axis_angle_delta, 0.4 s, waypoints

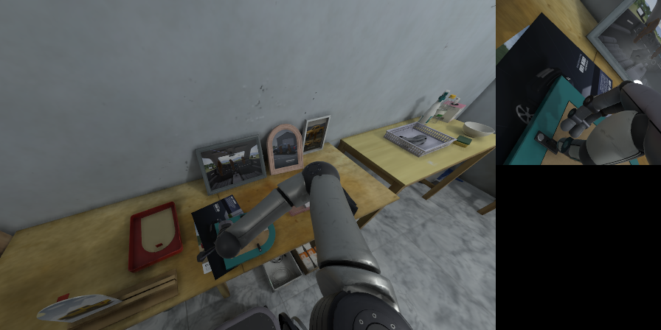R 406 -51 43, 0 -1 -100, 99 -16 0, 6, tips 11 29 104, 20 46 105, 7 49 105, -8 36 46. Base. Head -22 44. Camera 127 -31 682, 67 -27 -69, -37 -93 0

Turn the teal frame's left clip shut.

position: 6.5 -7.8 1.4; rotation: 0.02 0.02 1.00 7.5; gripper: 1.4; thumb: 0.0 -0.4 0.0; index: 0.0 0.6 0.0; middle: -0.1 0.4 0.1; ring: 0.0 -0.2 0.8
base: 0.0 0.0 0.0
head: 0.2 0.0
